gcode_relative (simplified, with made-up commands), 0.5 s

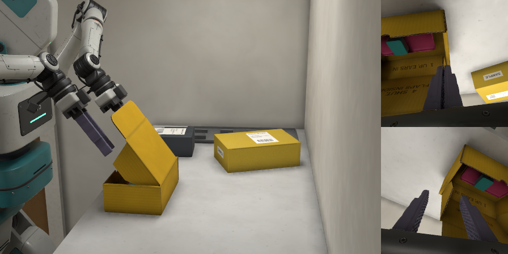R 410 -156 981, 60 1 -80, -25 95 -18, 60. L 433 71 945, 59 1 -81, -3 100 -2, 2. Base. Camera 856 -1391 1411, -17 94 -28, 98 18 -1

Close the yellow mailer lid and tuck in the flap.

T1 G91 G1 X10.6 Y-14.0 Z2.4 A-25.3 B7.1 C39.3 S88.2
T2 G91 G1 X0.0 Y0.0 Z0.0 A0.0 B0.0 C0.0 S3.4
